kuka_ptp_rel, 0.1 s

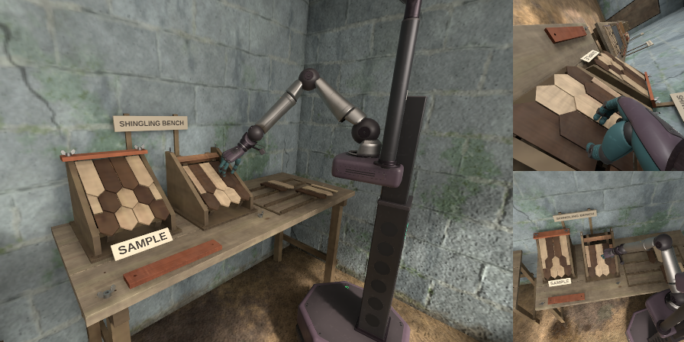R joints -7 51 20 90 -119 -9 48, 613 277 953, 41 -8 -91, 17 99 -1, 42, tips 15 18 125, 24 74 126, 6 75 126, -10 40 66, -21 39 60. Torso joints 770. Base. Camera -170 1168 1264, 55 -80 -25, -82 -57 4

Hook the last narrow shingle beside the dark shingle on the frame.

PTP_REL {A1 3.85, A2 -0.79, A3 2.93, A4 2.91, A5 0.75, A6 0.82, A7 -2.92}
GRIP(38.1)
